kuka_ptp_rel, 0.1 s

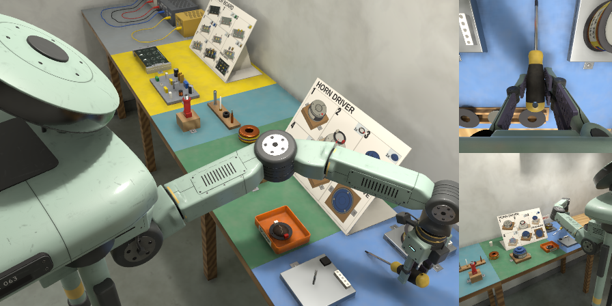R joints 9 105 100 62 73 90 -146, 723 -409 75, 1 3 -100, 97 -24 0, 31. Torso joints 618. Base. Camera -5 -594 924, 51 60 -62, 76 -65 0

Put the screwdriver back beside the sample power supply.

PTP_REL {A1 0.41, A2 -0.87, A3 0.45, A4 -0.14, A5 0.43, A6 -0.85, A7 -0.01}
GRIP(0.3)
